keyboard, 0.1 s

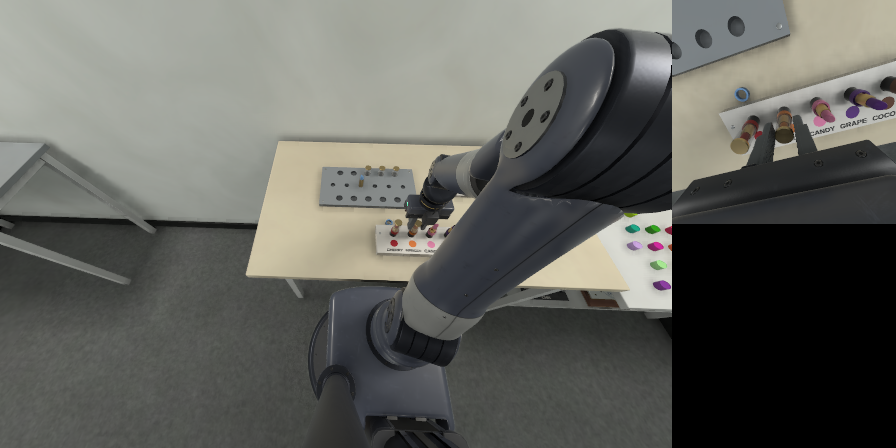R 242 584 334, 0 100 0, 100 0 -4, 28. Base. Camera 664, 0 87 50, 100 0 0

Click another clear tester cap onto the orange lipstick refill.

> z9
